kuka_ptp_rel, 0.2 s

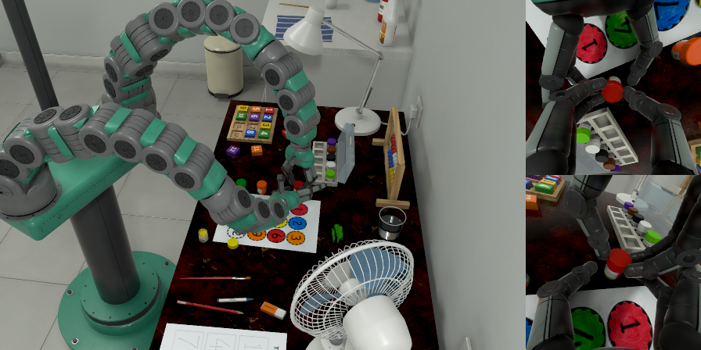R joints -25 24 5 17 81 22 -67, 635 304 772, -11 92 -37, 92 23 30, 75, tips 0 -32 145, 12 90 139, -12 31 146. L joints -15 13 24 20 -43 19 4, 637 309 794, 0 0 -100, -100 4 0, 20, tips 0 20 144, 12 -17 145, -12 -18 145. Camera 1146 -693 1826, -40 63 -67, 84 54 0

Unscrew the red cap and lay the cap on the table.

R: GRIP(75.2)
L: PTP_REL {A1 0.09, A2 0.10, A3 -0.02, A4 0.06, A5 -0.04, A6 -0.15, A7 -2.34}
L: GRIP(5.3)
